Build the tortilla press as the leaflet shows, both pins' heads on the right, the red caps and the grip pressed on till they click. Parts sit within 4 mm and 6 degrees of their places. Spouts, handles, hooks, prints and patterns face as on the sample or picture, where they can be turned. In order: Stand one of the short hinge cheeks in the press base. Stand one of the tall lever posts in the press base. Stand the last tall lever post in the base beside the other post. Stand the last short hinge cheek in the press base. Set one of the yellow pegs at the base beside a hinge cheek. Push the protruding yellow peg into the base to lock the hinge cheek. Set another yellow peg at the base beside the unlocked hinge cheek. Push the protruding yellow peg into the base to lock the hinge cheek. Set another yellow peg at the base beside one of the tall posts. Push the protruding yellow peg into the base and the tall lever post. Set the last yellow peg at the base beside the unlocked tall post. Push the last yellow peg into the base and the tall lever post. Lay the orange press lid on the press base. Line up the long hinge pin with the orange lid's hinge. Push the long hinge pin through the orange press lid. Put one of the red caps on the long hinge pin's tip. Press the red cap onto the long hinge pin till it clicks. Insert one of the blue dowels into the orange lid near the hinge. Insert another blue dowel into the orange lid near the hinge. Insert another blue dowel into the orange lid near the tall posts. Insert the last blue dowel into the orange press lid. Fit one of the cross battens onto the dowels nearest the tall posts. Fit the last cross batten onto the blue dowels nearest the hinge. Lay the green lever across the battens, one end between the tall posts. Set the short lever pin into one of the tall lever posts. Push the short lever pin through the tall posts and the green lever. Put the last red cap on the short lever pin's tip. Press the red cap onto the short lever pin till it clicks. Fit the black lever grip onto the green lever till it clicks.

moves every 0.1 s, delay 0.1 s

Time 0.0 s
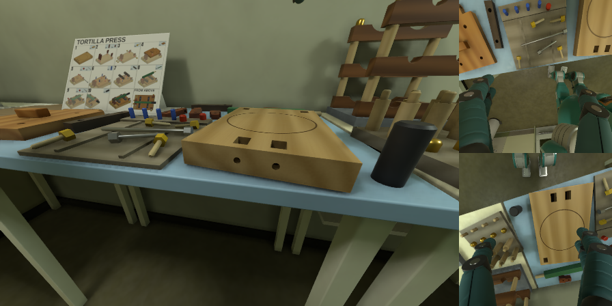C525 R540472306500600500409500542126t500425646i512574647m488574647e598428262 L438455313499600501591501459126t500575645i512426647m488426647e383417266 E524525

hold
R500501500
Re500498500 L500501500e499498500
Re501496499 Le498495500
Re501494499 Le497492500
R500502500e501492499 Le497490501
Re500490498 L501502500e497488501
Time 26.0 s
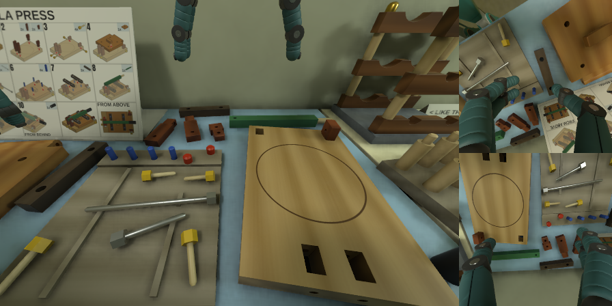C540 R504505313500600500400500502126t500426646i512573647m488573647e572440287 L425520296500600504412498548052t500535646i512466647m488466646e369455246 E500540

R479525519503496501500t500511500i500489500m500489500
R474531524505493501500t500508499i500490499m500490499
R472534526506491501500t500507500i500489500m500489500
R471535527508489502500t500506500i500489500m500489500
R471536527509489502500t500506500i500488500m500488500e469523502
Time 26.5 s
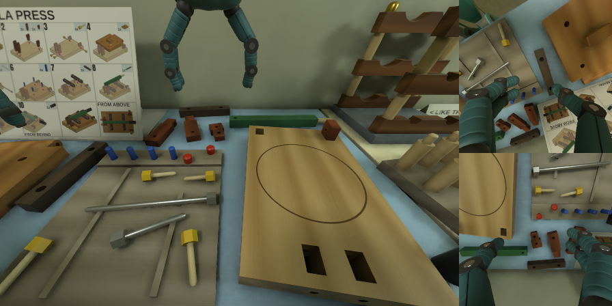C540 R492520326498600507400499490096t500441646i512555647m488555647e557452290 L425520296500600504412498548052t500535646i512466647m488466646e369455246 E500540

R471537526509489501500t500507500i500489500m500489500e467523499
R473538525508490501500t500508500i500489500m500489500e467527497
R477539522506493501500t500508500i500488500m500488500e469530495
R486535515504496500500t500509500i500495500m500495500
R494527508t500509500i500495500m500495500
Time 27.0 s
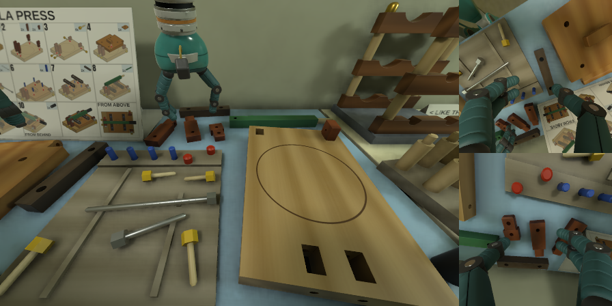C540 R478543340495598519404501473067t500453646i512537647m488537647e540467289 L425520296500600504412498548052t500535646i512466647m488466646e369455246 E500540

R498515504t500509500i500497500m500497500
Rt500509500
Rt500511498i500489498m500489498
Rt500502500i500499500m500499500
R500501501t500501500
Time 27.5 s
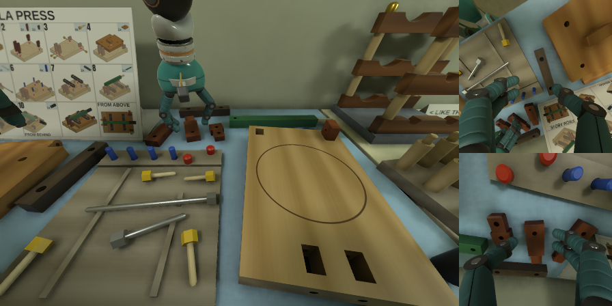C540 R477546341495598520404501473048t500466645i512531646m488531646e539470288 L425520296500600504412498548052t500535646i512466647m488466646e369455246 E500540

R500506503
R499512505500500501500
R498514505
R499513504
R499512503
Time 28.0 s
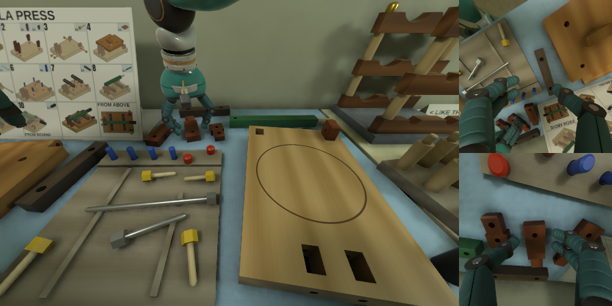C540 R477551343494598520404500473052t500465645i512534647m488534647e536474287 L425520296500600504412498548052t500535646i512466647m488466646e369455246 E500540

R500512502
R499507501
R500502501501500500500
hold
hold
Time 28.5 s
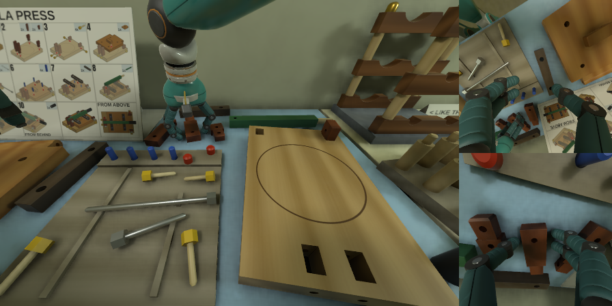C540 R476555344494598521404500472052t500465645i512534647m488534647e535476286 L425520296500600504412498548052t500535646i512466647m488466646e369455246 E500540

R500501500t500504500i500496500m500495500
Rt500505500i500495500
Rt500505500m500495500
Rt500505500i500495500m500494500
Rt500505500i500495500m500494500
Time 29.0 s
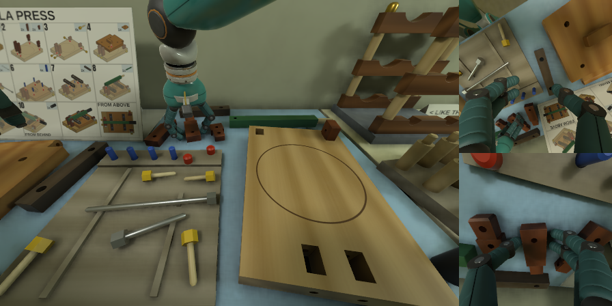C540 R476555343494598521404500473044t500470646i512531647m488529647e535477286 L425520296500600504412498548052t500535646i512466647m488466646e369455246 E500540

Rt500505500i500495500m500494500
Rt500505500i500495500m500494500
Rt500500499i500495500m500499500
Rt500499500i500495500
Ri500495500m500500499
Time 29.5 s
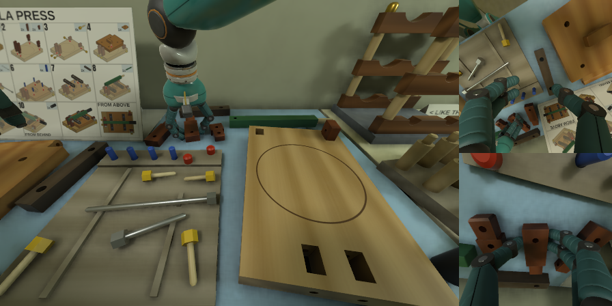C540 R476555343494598521404500473037t500472646i512526647m488525647e535476286 L425520296500600504412498548052t500535646i512466647m488466646e369455246 E500540

Ri500495500
Rt500510497i500493498m500491497
Rt500529488i500480493m500477492
Rt500543475i500467485m500465484
Rt500545472i500464483m500463482
Rt500543475i500465484m500464483
